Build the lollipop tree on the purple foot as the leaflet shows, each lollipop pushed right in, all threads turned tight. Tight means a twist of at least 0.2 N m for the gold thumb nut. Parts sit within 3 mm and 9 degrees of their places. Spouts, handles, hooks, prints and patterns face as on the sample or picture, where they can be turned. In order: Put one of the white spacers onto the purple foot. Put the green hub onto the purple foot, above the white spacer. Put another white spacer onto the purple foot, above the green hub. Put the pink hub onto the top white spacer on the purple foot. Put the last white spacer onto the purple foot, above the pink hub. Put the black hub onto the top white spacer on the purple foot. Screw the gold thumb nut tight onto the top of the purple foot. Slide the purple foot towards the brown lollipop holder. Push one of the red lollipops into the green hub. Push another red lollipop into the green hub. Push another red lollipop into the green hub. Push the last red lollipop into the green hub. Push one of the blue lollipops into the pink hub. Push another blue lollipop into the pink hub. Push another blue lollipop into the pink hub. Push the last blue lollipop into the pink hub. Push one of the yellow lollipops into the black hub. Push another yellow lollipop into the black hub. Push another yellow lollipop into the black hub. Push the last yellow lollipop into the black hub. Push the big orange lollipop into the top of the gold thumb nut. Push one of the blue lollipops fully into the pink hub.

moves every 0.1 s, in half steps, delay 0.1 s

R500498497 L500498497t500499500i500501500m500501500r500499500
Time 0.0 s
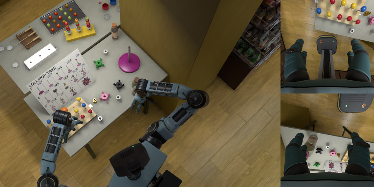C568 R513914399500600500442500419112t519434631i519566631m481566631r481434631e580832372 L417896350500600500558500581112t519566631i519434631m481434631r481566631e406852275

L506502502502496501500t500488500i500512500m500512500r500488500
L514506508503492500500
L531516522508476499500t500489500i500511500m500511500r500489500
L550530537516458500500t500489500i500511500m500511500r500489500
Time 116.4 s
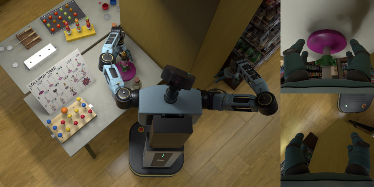C568 R645914437500600500400500500112t519434631i519566631m481566631r481434631e661832367 L481960492514587454596500528110t519563631i519437631m481438631r481562632e461885447

hold
hold
hold
L501512496
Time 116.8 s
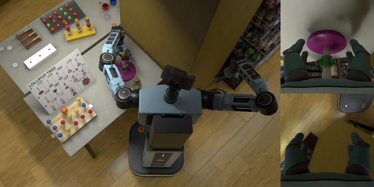C568 R645914437500600500400500500112t519434631i519566631m481566631r481434631e661832367 L481960493514588454596499528110t519563631i519437631m481438631r481562632e462886447

L501524493
L500536490
L503540487
L502534481
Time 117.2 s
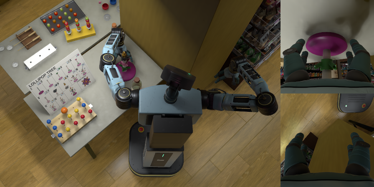C568 R645914437500600500400500500112t519434631i519566631m481566631r481434631e661832367 L481964492514587454596499528110t519563631i519437631m481438631r481562632e462887447

L504522475
L502512468
L498504463500502500500
L490500457e455484480
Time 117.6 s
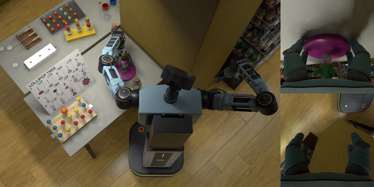C568 R645914437500600500400500500112t519434631i519566631m481566631r481434631e661832367 L482968488514588454596500528110t519563631i519437631m481438631r481562632e460889446

L484498452
L477500442
L473498431t497493503
L469498420t495488505
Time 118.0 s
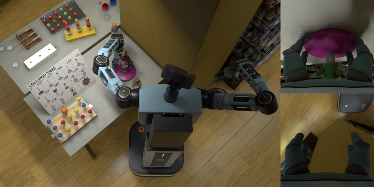C568 R645914438500600499400500500112t519434631i519566631m481566631r481434631e661832367 L480968483514588454596500529112t523574627i519437631m481438631r481562632e453886442

L466498420t495484506
L465498424t496487505i500503501m500501500
L465498427t498489505i500511503m500507502r500494502
L467498429t499487505i500518505m500512503r500488503
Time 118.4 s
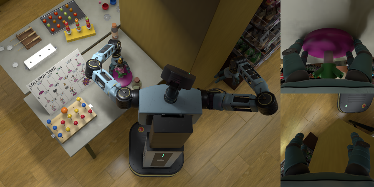C568 R645914437500600500400500500112t519434631i519566631m481566631r481434631e661832367 L476968472513588454596500528112t520571628i519434630m481438632r481562632e443884435

L467498426i500519505m500513503r500487503
L468498424t499483506i499518504m500511502r500489502
L466498423i499517504r500493501
L466500423t498483506i499515503m500503500r500497500
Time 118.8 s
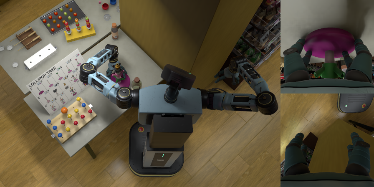C568 R645914437500600500400500500112t519434631i519566631m481566631r481434631e661832367 L471968462513588454596500528112t521572628i519438631m481449634r481551634e436882427

L467500426t497484506i499514503m500499500r500501500
L467500426t497485506i499512503m500497500r500502500
L467500426t497486505i499511502m500496499r500504499
L466500423t497487505i499510502m500495499r500505499
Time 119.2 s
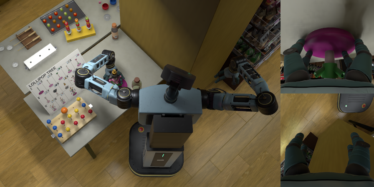C568 R645914437500600500400500500112t519434631i519566631m481566631r481434631e661832367 L467968452513588454596500528112t522572628i519438631m481450634r481551634e430880419

L466500423t497486505i499512503m500496499r500502499
L468500424i499510503m500500501
L467500426t498486505i499510503m500501500
L469500430
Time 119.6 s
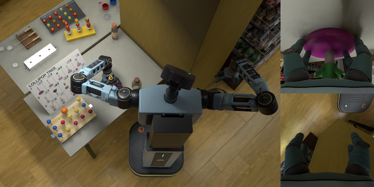C568 R645914437500600500400500500112t519434631i519566631m481566631r481434631e661832367 L462968442513588454596500528112t521572628i519437631m481446634r481553634e425879410

L472500435t498487505i499509503m500500499r500501500
L476500443t498488505i499508502m500499500r500502500
L479500453t498489505i499507502m500497500r500504500
L484500465i499506502m500496500
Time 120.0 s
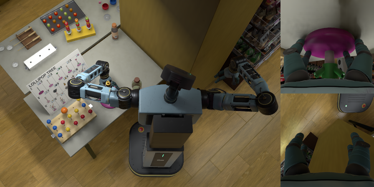C568 R645914437500600500400500500112t519434631i519566631m481566631r481434631e661832367 L458968433513588454596500528112t521573627i519437631m481446633r481554633e423877402

Li499507502m500499500r500501500
Lt498484506i499512503m500505501r500494501
Lt498480507i499520504m500513502r500487502
Lt498478507i499523504m500516502r500484502
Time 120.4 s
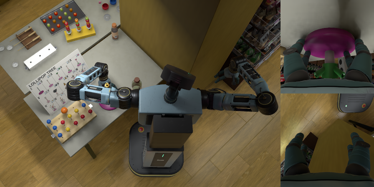C568 R645914437500600500400500500112t519434631i519566631m481566631r481434631e661832367 L457968431513588454596500528112t521573628i519437631m481446634r481554634e422876399

Lt498479507i499522504m500511501r500490501
L497500495t498482506i499518503m500504500r500497500
L494496501t498484506i499515504m500499500r500502500
L492490514t498481507i499521504m500503501r500497501
L485476539502500501500t498469508i499540503m500522501r500475500
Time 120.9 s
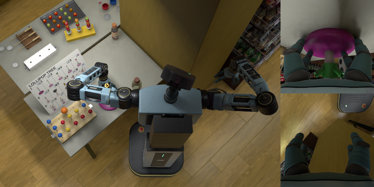C568 R645914437500600500400500500112t519434631i519566631m481566631r481434631e661832367 L457967431513588454596500527112t521571628i519438632m481451635r481548635e422876399

L479462562506500502500t498456506i499558496m500547493r500453493
L474442586521500506500i499554494
L472424600537500511500t499466494i500546480m500537481r500466481
L474398599553500516500t499466482i500530477m500527478r500475478
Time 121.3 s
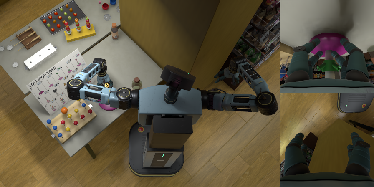C568 R644914437500600500400500500112t519434631i519566631m481566631r481434631e661832367 L454963438513589456596500527033t519533636i519484633m481487632r481512632e422876401

L478382584559500518500t499498497i500482503m500483502r500518502
L484394556552500515500t500518502i500463511m500472505r500528505
L492430529533500510500
L496464512516500505500
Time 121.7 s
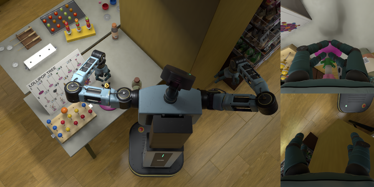C568 R644914437500600500400500500112t519434631i519566631m481566631r481434631e661832367 L450945454504599486596500527028t518526630i519481629m481479630r481522630e421871392

hold
hold
Li500498500r500501500
hold
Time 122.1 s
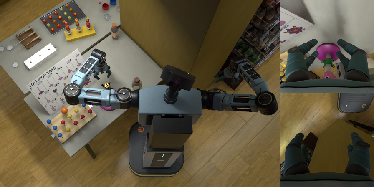C568 R644914437500600500400500500112t519434631i519566631m481566631r481434631e662832367 L450943455503599490596500527048t519533631i519468631m481468631r481533631e420871391

L502474501509500502500
L502442507519500505500
L502434507521500506500
L502452504
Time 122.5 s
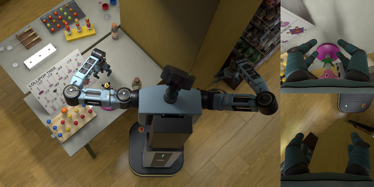C568 R644914437500600500400500500112t519434631i519566631m481566631r481434631e662832367 L450938456501600495596500527049t519533631i519467631m481467631r481533631e420871390

hold
hold
hold
hold
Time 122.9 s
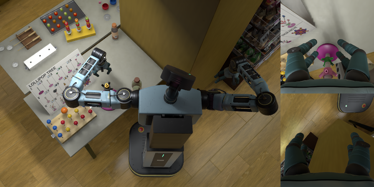C568 R644914437500600500400500500112t519434631i519566631m481566631r481434631e662832367 L450934457500600500596500527049t519533631i519467631m481467631r481533631e420870387

hold
B497503502
B491509506
B482517511
B474525516
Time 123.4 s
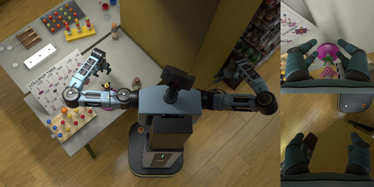C568 R642914436499600499400499499112t519434631i519566631m481566631r481434631e658832365 L448934454500600499596501528049t519533631i519467631m481467631r481533631e417870381

B466532520
B460537524
B454541527
B451544530
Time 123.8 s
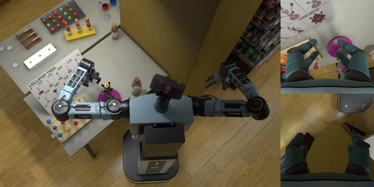C568 R624914426500600500400500493112t519434631i519566631m481566631r481434631e643832356 L428934432500600500594500534049t519533631i519467631m481467631r481533631e401870356

B449546531
B449547531
B451545530
B454542528
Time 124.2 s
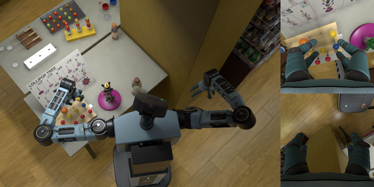C568 R602913413500600500401500485112t519434631i519566631m481566631r481434631e630832347 L407934404500600500591500541049t519533631i519467631m481467631r481533631e388870331

B459538525
B465533521
B472526517
B480519512
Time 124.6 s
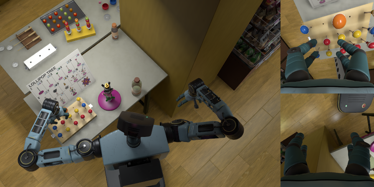C568 R582913399500600500402500478112t519434631i519566631m481566631r481434631e615832336 L389934375500600500588500548049t519533631i519467631m481467631r481533631e375870301

B489511507
hold
hold
hold
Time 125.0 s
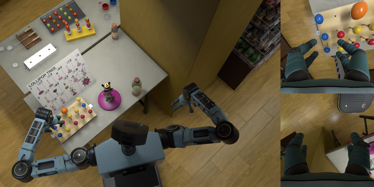C568 R576913394500600500403500476112t519434631i519566631m481566631r481434631e610832332 L383934366500600500587500550049t519533631i519467631m481467631r481533631e371870291

hold
hold
hold
Re517528498
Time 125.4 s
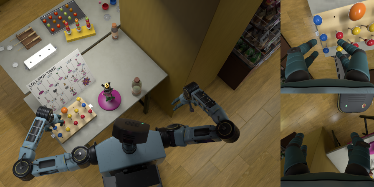C568 R577914395500600500403500476112t519434631i519566631m481566631r481434631e610832332 L384934367500600500587500550049t519533631i519467631m481467631r481533631e372870292

Re532558497
Re544584499
Re544592502
Re538594507
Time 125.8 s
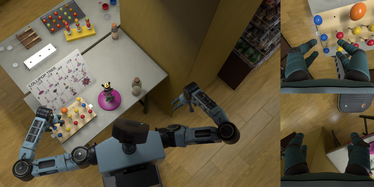C568 R577914395500600500403500476112t519434631i519566631m481566631r481434631e614838331 L383934367500600500587500550049t519533631i519467631m481467631r481533631e372870292

Re531590509
Re525582507
Re518574509
Re512554507
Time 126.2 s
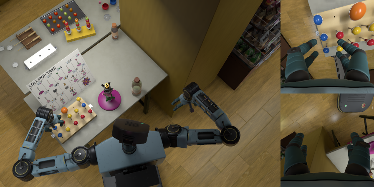C568 R577914395499600500403499476112t519434631i519566631m481566631r481434631e619852332 L383934367500600500587500550049t519533631i519467631m481467631r481533631e372870292

hold
hold
hold
hold
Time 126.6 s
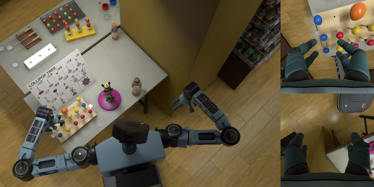C568 R577914395500600500403500476112t519434631i519566631m481566631r481434631e621859333 L383934367500600500587500550049t519533631i519467631m481467631r481533631e372870292

hold
L502494501502492497500t500495500i500505500m500505500r500495500
L503490505503480492500
L506484512507460485500t500495500i500505500m500505500r500495500
L509482517508438476500t500497499i500505499m500505499r500495499
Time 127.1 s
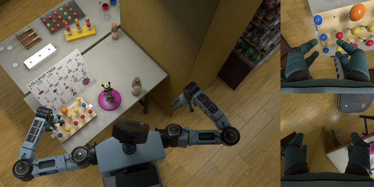C568 R577914395500600500403500476112t519434631i519566631m481566631r481434631e621859333 L384933367502600501584498555042t519529631i519471631m481471631r481529631e372870292

L513484523507418465500t500489498i500517496m500517496r500483496
L516488525504402455500t500496499i500506499m500506499r500494499
L516496525499394449500t500502501i500497501m500497501r500503501
L517506524495392445500
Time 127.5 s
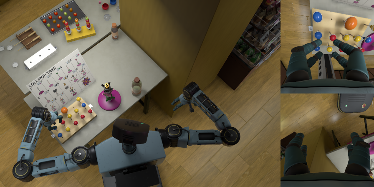C568 R577914395500600500403500476112t519434631i519566631m481566631r481434631e621859333 L386931370516598507558485580024t519521630i519481629m481481629r481519629e372870291

L515516520490392441500
L515524517484396439500
L513530513480404441500
L511534509479418446500
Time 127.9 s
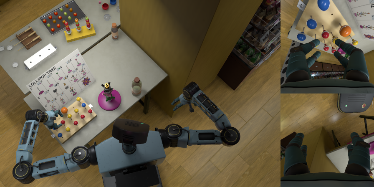C568 R577914395500600500403500476112t519434631i519566631m481566631r481434631e621859333 L389933374538591519499480598036t519526631i519474631m481474631r481526631e372870289

L508530506480436457500
L508526503486456469500
L506516502492476481500
hold
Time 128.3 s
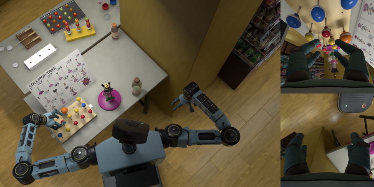C568 R577914395500600500403500476112t519434631i519566631m481566631r481434631e621859333 L391937376551582527458497591037t519526631i519473631m481474631r481527631e372870289

hold
L501500498500498500500
hold
hold
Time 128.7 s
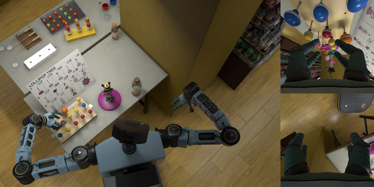C568 R577914395500600500403500476112t519434631i519566631m481566631r481434631e621859333 L391939376553580528454500589037t519526631i519473631m481474631r481527631e372870289

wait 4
L503498500
hold
hold
hold
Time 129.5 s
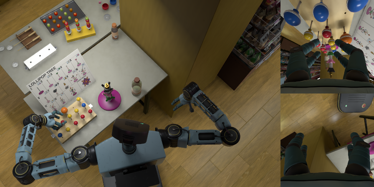C568 R577914395500600500403500476112t519434631i519566631m481566631r481434631e621859333 L391939376553580528453500588037t519526631i519473631m481474631r481527631e372870289

hold
L504516501
L509532502
L513546503
L515548504t500494500i500506500m500506500r500494500
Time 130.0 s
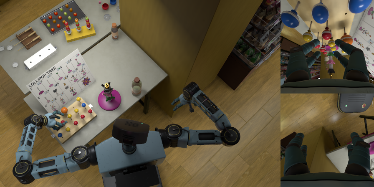C568 R577914395500600500403500476112t519434631i519566631m481566631r481434631e621859333 L392941377553580528453500588037t519526631i519473631m481474631r481527631e372870290

L510536503t500488500i500512500m500512500r500488500
L506520502500500500500t500491500i500509500m500509500r500491500
Lt500492497i500514496m500514496r500487496
Lt500481491i500530485m500528486r500472486
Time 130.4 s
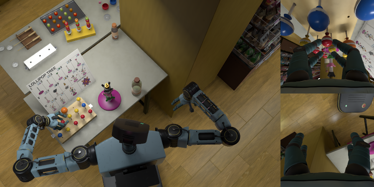C568 R577914395500600500403500476112t519434631i519566631m481566631r481434631e621859333 L394946377553580528453500588022t519518631i519480632m481483631r481517631e371871292

Lt500472484i500543471m500539473r500462473
L501500498t500471484i500544470r500469477
L501488498t500470484i500544469m500529478r500471479
L501468498i500545468m500529477r500471478
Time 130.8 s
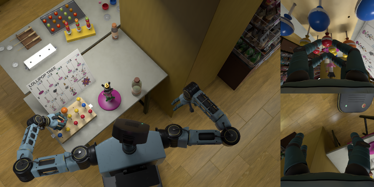C568 R577914395500600500403500476112t519434631i519566631m481566631r481434631e621859333 L394947377553580528453500588018t518516630i519482631m481495626r481505626e371871293

L503432500500498497500
L508398503496492492500
L528372517491482483500e504494485
L550362537482470471500e499498504
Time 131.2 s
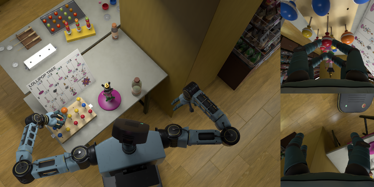C568 R577914395500600500403500476112t519434631i519566631m481566631r481434631e621859333 L394936378554579528451502587018t518516630i519482631m481495626r481505626e372870290

L575380569474460459500
L591410601465452450500
L595454632459448442500e481512622
L587490652454446439500e488514648
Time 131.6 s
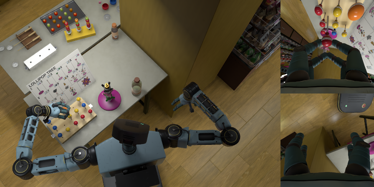C568 R577913395500600500403500476112t519434631i519566631m481566631r481434631e621860333 L405919389563571530437525574018t518516630i519482631m481495626r481505626e371870294

L572522665450446438500
L558546670447448438500
L546564668447452441500
L544578661452458445500
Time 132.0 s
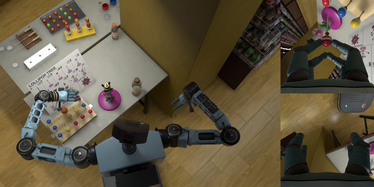C568 R577914395500600500403500476112t519434631i519566631m481566631r481434631e621859333 L417921414576557532435563543018t518516630i519482631m481495626r481505626e371873318

L549588635460466456500
L558588601470476467500
L557572557480484480500
L548552523489490489500
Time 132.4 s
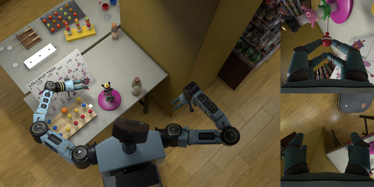C568 R577914395500600500403500476112t519434631i519566631m481566631r481434631e621859332 L424934434583545533448584517018t518516630i519482631m481495626r481505626e380883342

L530530503
hold
hold
hold
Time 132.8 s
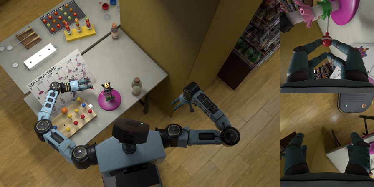C568 R577914395500600500403500476112t519434631i519566631m481566631r481434631e621859332 L429939436583543534450586513018t518516630i519482631m481495626r481505626e384887346

Li500545467
hold
L500498500
L503502505
L508504509500500497500
hold
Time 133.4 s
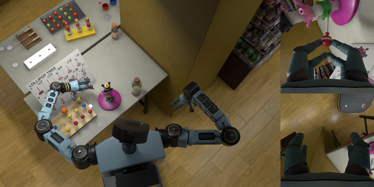C568 R577914395500600500403500476112t519434631i519566631m481566631r481434631e621859332 L429939436583543534450586513018t518516630i519482631m481495626r481505626e384887346

L505502504
hold
hold
hold
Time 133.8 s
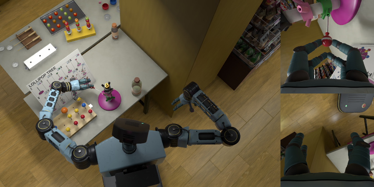C568 R577914395500600500403500476112t519434631i519566631m481566631r481434631e621859332 L431940438584542534451586512018t518516630i519482631m481495626r481505626e385888347

L501500498
L505502497
L508504496
L511506493
L511508493
L512508491
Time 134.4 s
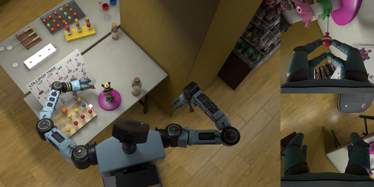C568 R577914395500600500403500476112t519434631i519566631m481566631r481434631e621859332 L432940437584542534451586512018t518516630i519482631m481495626r481505626e385888347

L513508493
L516510492502498501500
L517510491
L520510490
